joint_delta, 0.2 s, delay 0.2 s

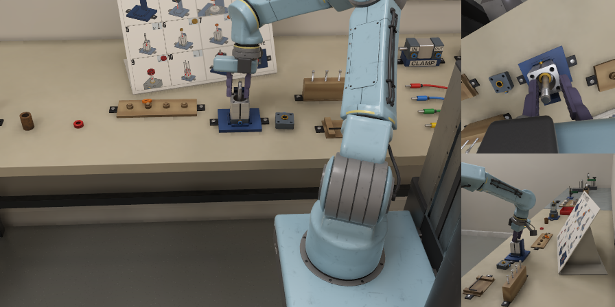R joints 109 55 60 97 -59 83 -142, 226 -451 94, 5 33 -94, 98 -18 -1, 31. Torso joints 533. Camera 323 706 901, -4 -75 -66, -100 5 1

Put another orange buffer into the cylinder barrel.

R504495502501502504496500
